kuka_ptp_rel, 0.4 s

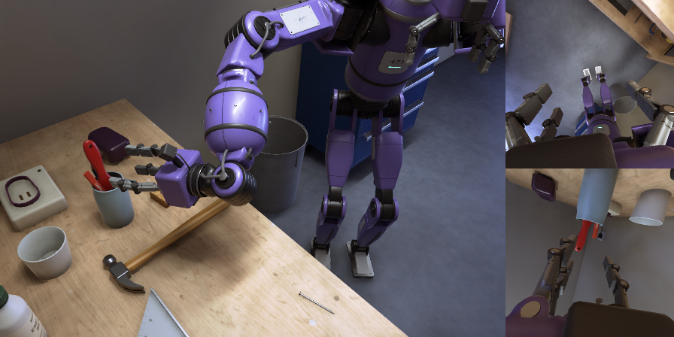R joints 114 68 -121 58 56 -102 -59, 608 -655 200, -31 -93 -21, 95 -31 -4, 60. L joints 142 57 -72 110 -55 98 -91, 413 -11 369, 0 0 -100, 0 -100 0, 128. Torso joints 438. Camera 1200 -358 739, -75 -5 -66, -7 100 0

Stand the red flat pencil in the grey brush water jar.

R: PTP_REL {A1 1.75, A2 -0.52, A3 0.64, A4 0.99, A5 -0.15, A6 -2.41, A7 -0.61}
R: GRIP(59.7)
L: PTP_REL {A1 -0.01, A2 0.06, A3 0.02, A4 0.03, A5 0.01, A6 0.01, A7 -0.01}
